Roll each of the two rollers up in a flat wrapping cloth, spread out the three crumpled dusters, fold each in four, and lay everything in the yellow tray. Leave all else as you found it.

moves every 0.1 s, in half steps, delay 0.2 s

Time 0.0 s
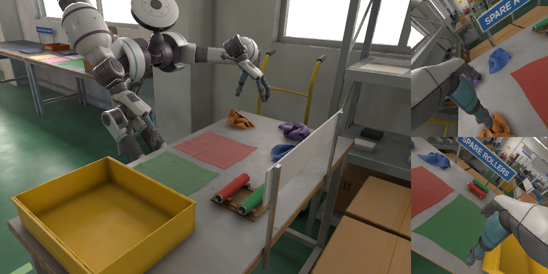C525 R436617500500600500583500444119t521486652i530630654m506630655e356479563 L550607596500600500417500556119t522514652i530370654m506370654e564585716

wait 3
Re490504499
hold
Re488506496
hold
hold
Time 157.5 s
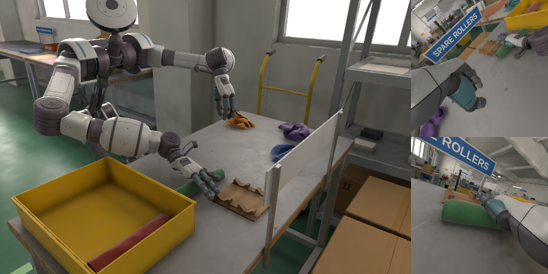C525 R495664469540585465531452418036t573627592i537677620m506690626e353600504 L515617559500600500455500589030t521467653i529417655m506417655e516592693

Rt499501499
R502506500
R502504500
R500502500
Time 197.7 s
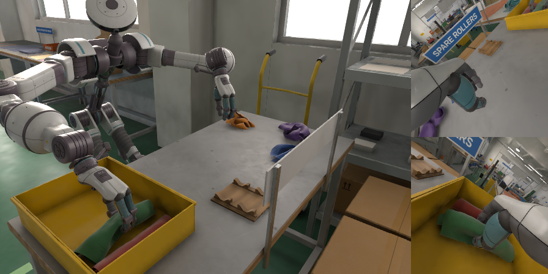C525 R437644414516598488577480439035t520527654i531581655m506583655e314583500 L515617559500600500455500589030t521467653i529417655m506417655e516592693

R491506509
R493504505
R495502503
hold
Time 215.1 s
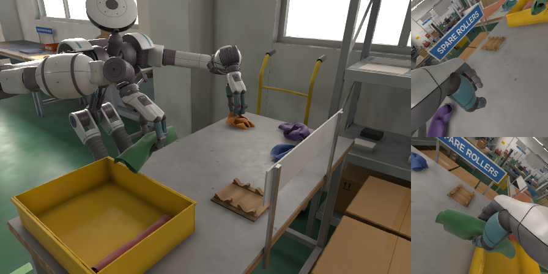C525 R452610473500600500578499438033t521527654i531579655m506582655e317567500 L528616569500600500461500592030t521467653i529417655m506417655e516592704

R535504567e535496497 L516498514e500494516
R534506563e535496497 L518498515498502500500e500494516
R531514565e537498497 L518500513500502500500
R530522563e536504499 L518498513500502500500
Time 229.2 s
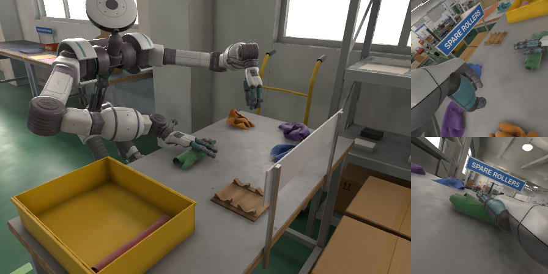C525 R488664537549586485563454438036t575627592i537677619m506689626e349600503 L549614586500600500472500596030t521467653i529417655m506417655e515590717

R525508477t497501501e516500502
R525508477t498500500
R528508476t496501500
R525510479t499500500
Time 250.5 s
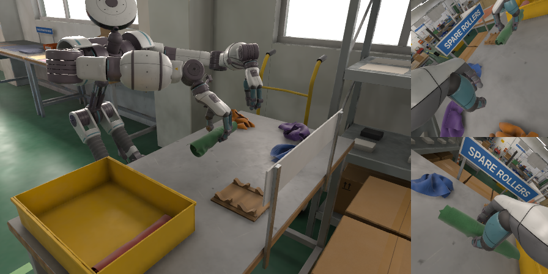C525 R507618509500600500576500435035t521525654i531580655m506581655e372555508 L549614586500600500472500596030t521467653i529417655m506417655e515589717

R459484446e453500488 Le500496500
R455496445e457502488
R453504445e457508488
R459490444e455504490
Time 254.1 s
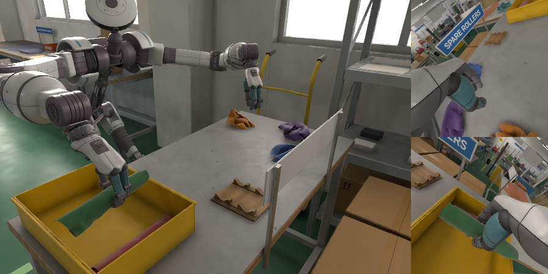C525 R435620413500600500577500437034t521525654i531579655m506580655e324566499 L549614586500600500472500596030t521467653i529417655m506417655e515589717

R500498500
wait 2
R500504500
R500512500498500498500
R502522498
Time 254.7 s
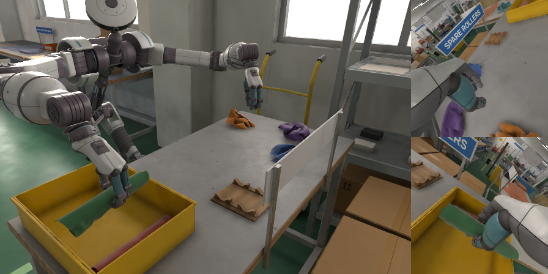C525 R435621413500600500577500437034t521525654i531579655m506580655e324566499 L549614586500600500472500596030t521467653i529417655m506417655e515589717

R502526498496500497500
R504530499497500495500
R502534498497500495500e492512501
R503536496497500495500e498508500
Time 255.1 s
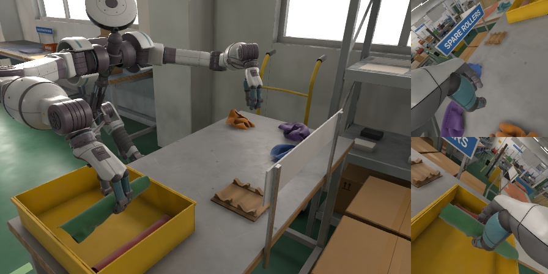C525 R435626413502600498577497437034t521525654i531579655m506580655e324569499 L549614586500600500472500596030t521467653i529417655m506417655e515589717

R505532497497500495500
R505532497497500495500
R504536499495500495500
R502536498495500495500
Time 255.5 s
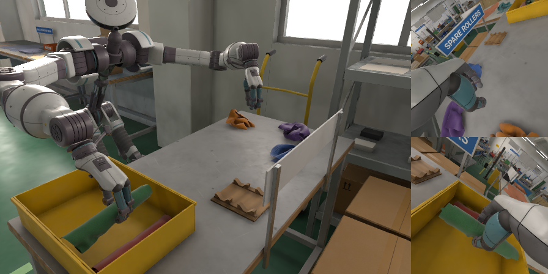C525 R436634412505600496577494437034t521525654i531579655m506580655e323571499 L549614586500600500472500596030t521467653i529417655m506417655e515588717

R498536502495500493500
R493532505493500493500
R488532511491500493500
R486524512493500493500
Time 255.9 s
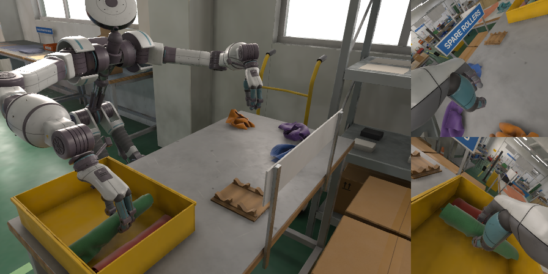C525 R437642412509599493577488437034t521525654i531579655m506580655e321575500 L549615586500600500472500596030t521467653i529417655m506417655e515589717

R484520512495500493500
R486510510
R491504509498500498500
hold
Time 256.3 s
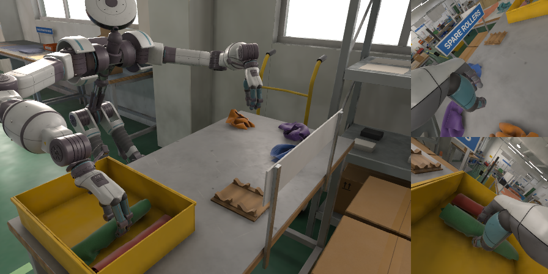C525 R434647413514598488576482438034t521525654i531579655m506580655e315577500 L549614586500600500472500596030t521467653i529417655m506417655e515589717

R498500502
hold
hold
hold
R500500500502500502500
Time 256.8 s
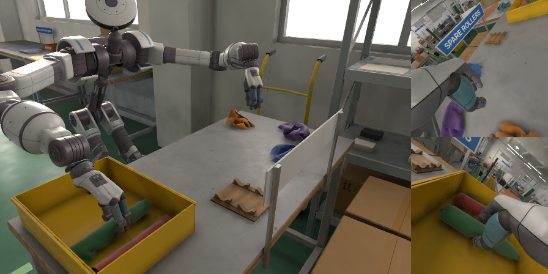C525 R433647414515598488576481438034t521525654i531579655m506580655e312578501 L549614586500600500472500596030t521467653i529417655m506417655e515589717

R500502500504500503500
R500504500504500503500
R500506500502500502500
R500506500502500502500
hold
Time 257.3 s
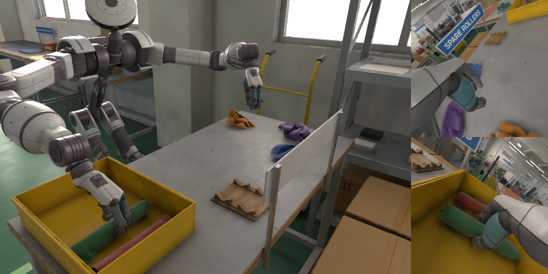C525 R433648414513599490576483438034t521525654i531579655m506580655e314578501 L549614586500600500472500596030t521467653i529417655m506417655e515589717

hold
R500506500i498480493
Rt502523495i499489496m500496497
Rt501504499i499508500m500510499
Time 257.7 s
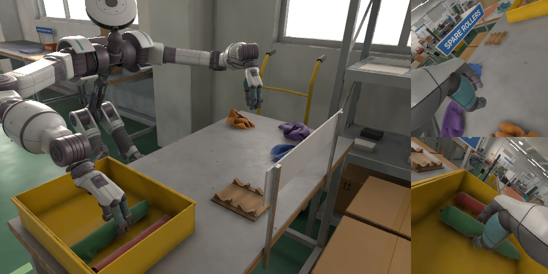C525 R433648414512599491577485438034t521526653i531579655m506580655e314578500 L549614586500600500472500596030t521467653i529417655m506417655e515589717

Rt501491500i500517500m500516500
Rt501487500i500520500m500519500
Rt501485500i500516499m500512500
Rt500487500i500506500
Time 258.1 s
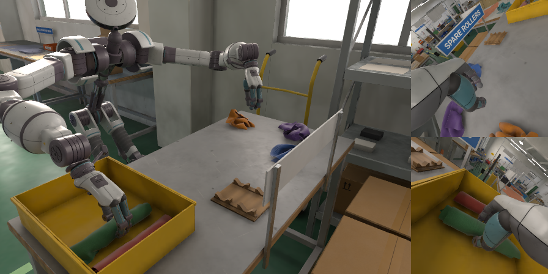C525 R433648414512599491577485437038t521527653i530585655m506586654e314578500 L549614586500600500472500596030t521467653i529417655m506417655e515589717

Rt500490500
Rt500492500i500498500
hold
hold
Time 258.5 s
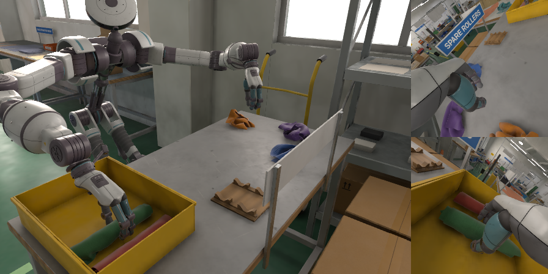C525 R433648414512599491577485437067t522514653i530602655m506602655e315578500 L549614586500600500472500596030t521467653i529417655m506417655e515589717

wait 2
Rt499497500
hold
Rt499498501
hold
Rt499499500
hold
Rt499499500
Rt499500500
R498506500
R500494498500500500500t499500500e498492500
R500476498502500502500t499500500e502484498
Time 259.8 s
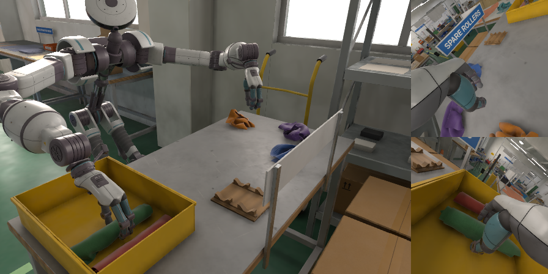C525 R433648414512599491576485437068t521513653i530601655m506602655e315578500 L549614586500600500472500596030t521467653i529417655m506417655e515589717

R502450498501500504500t500501500e504478499
R504430501503500505500e506472499
R501424504505500507500
R499420508507498509500
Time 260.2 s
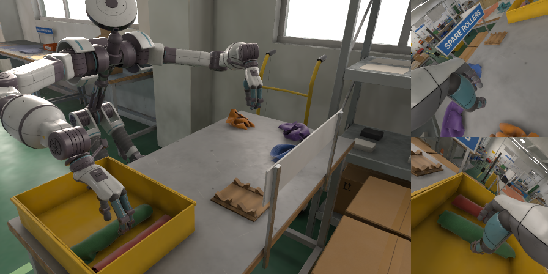C525 R433641414510599492577487437067t521513653i530601655m506602655e315575500 L549614586500600500472500596030t521467653i529417655m506417655e515589717

R496418514507498509500
R491422519507498507500
R491430519507498507500e500466502
R492440517505498507500
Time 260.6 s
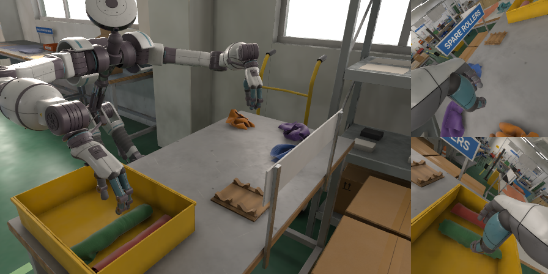C525 R432625416504600496578494437067t521514653i530601655m506602655e316569500 L549614586500600500472500596030t521467653i529417655m506417655e515589717

R496456514503500505500
R497476510503500505500
R500486502
R500496500
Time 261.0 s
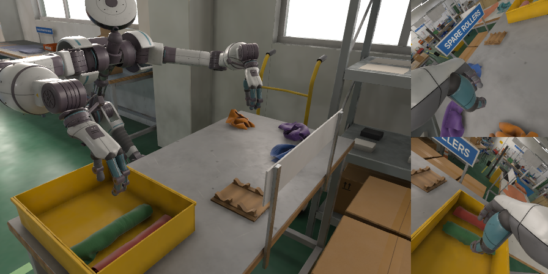C525 R431613420501600499578499438067t521514653i530601655m506602655e315564500 L549615586500600500472500596030t521467653i529417655m506417655e515589717

hold
hold
B501500500
B509500500
B524500500
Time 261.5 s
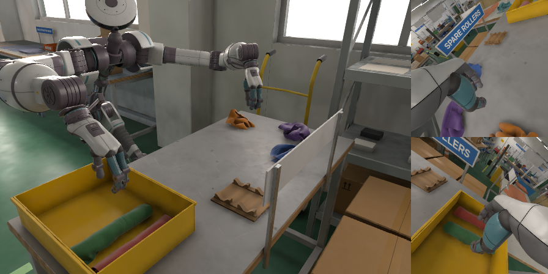C525 R431612420500600500579500438067t521514653i530601655m506602655e316563500 L549614586500600500472500596030t521467653i529417655m506417655e515589717

B540500500
B551500500
B555500501
B552500501
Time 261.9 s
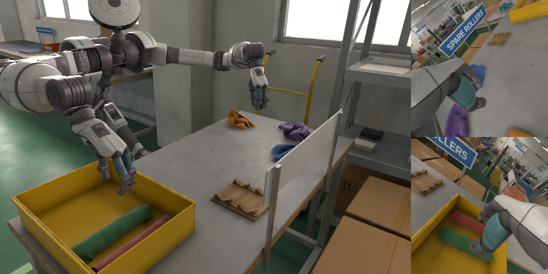C525 R436611416500600500578499438067t521514653i530601655m506602655e322563495 L555613582501600499472501596030t521467653i529417655m506417655e521589712

B543500500
B528500499
hold
hold
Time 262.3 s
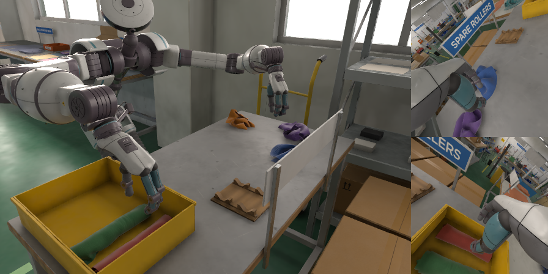C525 R456613400499600500579501438067t521514653i530601655m506602655e340563482 L575615566500600500471500596030t521467653i529417655m506417655e538589699

hold
hold
hold
hold
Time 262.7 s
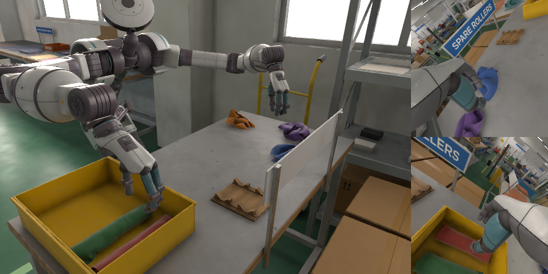C525 R455611400500600500578500438067t521514653i530601655m506602655e341563480 L574614566501600500472500596030t521467653i529417655m506417655e540589697

hold
hold
hold
hold
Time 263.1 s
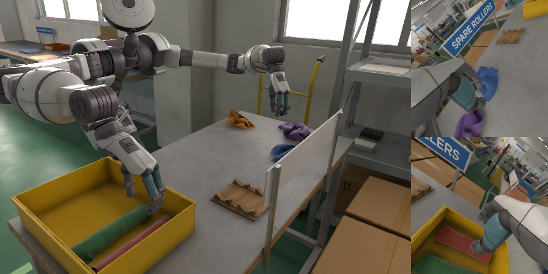C525 R456613400500600500579500438067t521514653i530601655m506602655e341563480 L575615566500600500472500596030t521467653i529417655m506417655e540589697

R502502502m500499500
R510500516500496500500t500504500i500496500m500496500 L503506496500504500500t500503500i500497500m500497500
R517498535500490500500t500505500i500495500m500495500 L501508494500510500500t500507500i500493500m500493500
R528496558500484500500t500505500i500495500m500495500 L501514492500516500500t500509500i500491500m500491500
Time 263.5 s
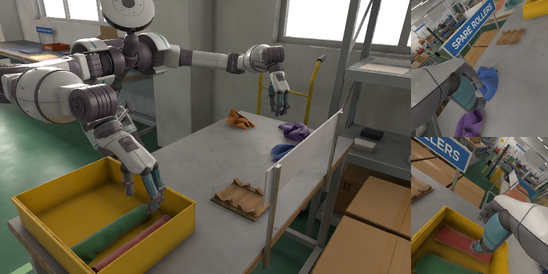C525 R456612400500600500579500438066t521514653i530601655m506601655e341563480 L575614566500600500472500596030t521467653i529417655m506416655e540589697

R536496576500480500500t500504500i500496500m500495500 L502518488500520500500t500507500
R543494587500476500500t500504500i500497500e494498499 L504522486500524500500
R544496591502474500500t500501500m500499500e498494500 L504522484500526500500
R546494593502474500500t501509499i500494499m500497499e502494500 L504522484500526500500
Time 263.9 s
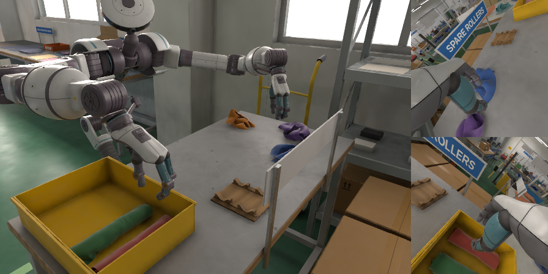C525 R462611413500600499586500448054t521520653i530595655m506594655e340564480 L575617564501600500484500599048t521476653i529408655m506407655e540590694

R546494593502474500500t500502500i500499500m500499500e508496499 L502522484500526502500
R546496593502472500500i500501500e510496499 L504524486500526502500
R547498595502472500500m500501500 L504522486500526500500
R552500594502472498500 L504522484500526500500
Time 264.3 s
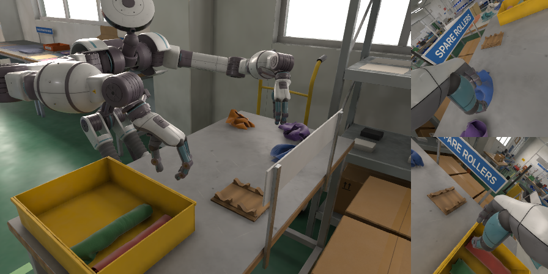C525 R471610433499600499594500465047t522525653i530591654m506592654e340563480 L576622561500600500503500600049t521477653i529407655m506407655e540593689

R554504590502470498500 L504522484500526500500
R557510587502468500500e537498495 L504524484500526500500
R559512585502466500500 L504524484500526500500
R561512585502466500500 L504524484500526500500
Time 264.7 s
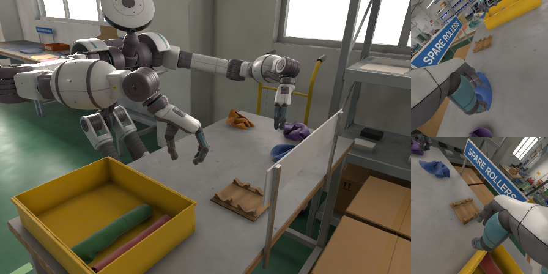C525 R482610452500600499599500486049t521523653i530593654m506593654e344563480 L577627558500600500522500598049t521477653i529407655m506407655e540595682

R561512585502466500500 L504522486500526500500
R561514585500466500500e559506498 L502522484500526500500
R559512585500468498500e557502500 L502522484500526500500
R559512585502468500500e560504502 L504526484500526500500
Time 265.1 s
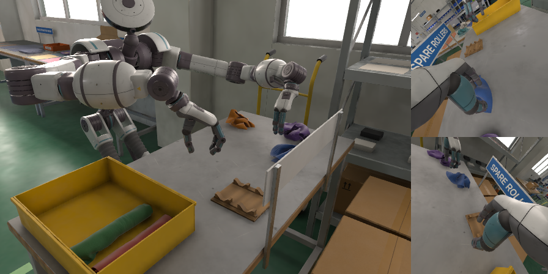C525 R494613471499600500599501511049t521523653i530593654m506593654e355564479 L578632555500600500540500592049t521477653i529407655m506407655e539597674

R557514585502468500500e566508503 L504534484500524500500
R554510576502470500500 L506542487500518498500
R544514563500474500500 L503554492502512498500
R534504545500482498500 L505538495
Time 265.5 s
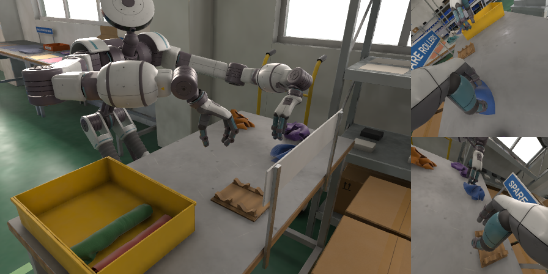C525 R506616489500600500594500533049t521523653i530593654m506593654e368565480 L578638551500600499556501583049t521477653i529407655m506407655e538598664

R520504531500488498500 L502526498
R510500516 L500512500
hold
R500500500
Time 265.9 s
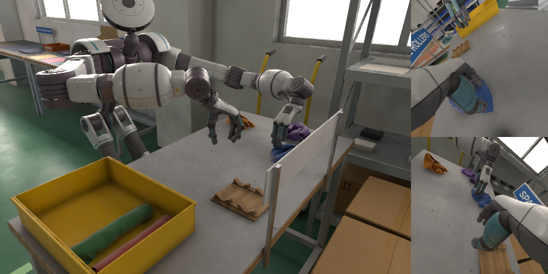C525 R512617498500600500589500545049t521523653i530593654m506593654e377567481 L579646550500600500559500581049t521477653i529407655m506407655e537601660

hold
L500502500
L500510500e502498502
L498518500
L498524500
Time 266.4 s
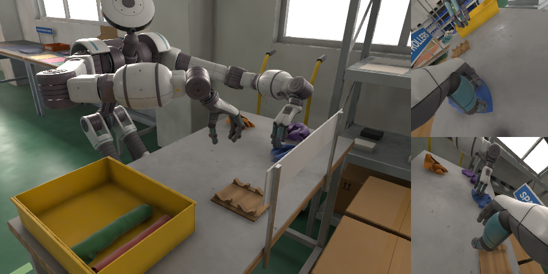C525 R512617498500600500589500545049t521523653i530593654m506593654e377567481 L579646550500600500559500581049t521477653i529407655m506407655e537601660

R500500500 L498522500
L500514500
hold
hold
